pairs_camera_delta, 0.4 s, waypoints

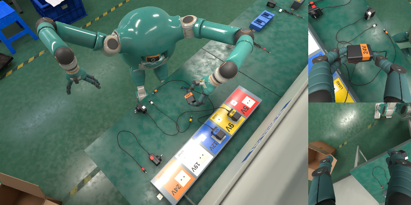R -353 -71 1025, 3 50 86, 96 -26 12, 126, tips 0 -75 146, 12 74 147, -12 74 147. L 188 -28 1013, -50 45 74, -16 -89 44, 55, tips 0 36 145, 12 -36 147, -12 -35 146. Base. Camera 1841, -3 -50 -86

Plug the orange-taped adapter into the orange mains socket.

R: position x=+0 y=+0 z=+0 rotation rx=+0.0 ry=-0.1 rz=+0.0 index index_x=+0 index_y=+0 index_z=+0 middle middle_x=+0 middle_y=+0 middle_z=+0 | L: position x=+47 y=+19 z=-26 rotation rx=-8.3 ry=-25.8 rz=-6.4 grip=-15 thumb thumb_x=+0 thumb_y=-31 thumb_z=-10 index index_x=+0 index_y=+26 index_z=-6 middle middle_x=+0 middle_y=+24 middle_z=-6
